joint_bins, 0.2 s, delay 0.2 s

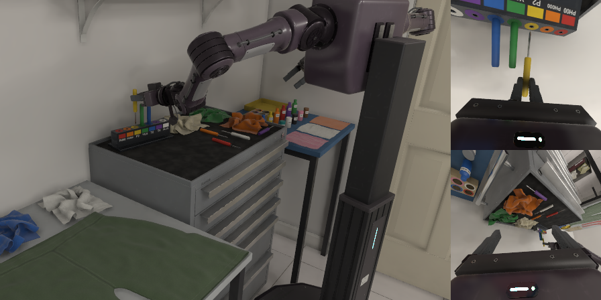R joints 66 94 -85 132 -31 10 64, 403 -189 1159, 35 66 -67, -88 47 0, 110. L joints 22 80 -64 106 35 -34 75, 573 448 1136, 94 26 -24, -26 96 0, 13. Torso joints 929. Base. Camera -652 1168 1545, 67 -64 -39, -67 -74 7

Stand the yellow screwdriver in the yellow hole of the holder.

128 128 128 128 128 128 128 255 127 126 128 125 129 129 127 0 128 128 128 128
